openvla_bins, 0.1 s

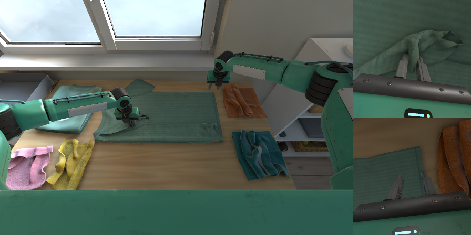R 214 -176 858, 0 35 94, 100 0 0, 40. L -244 35 820, 0 58 82, 100 0 0, 18. Base. Head 0 54. Camera 1461, 0 -58 -81

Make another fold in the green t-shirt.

128 128 128 128 128 128 92 128 128 128 128 128 128 22 128 128 128 128 128
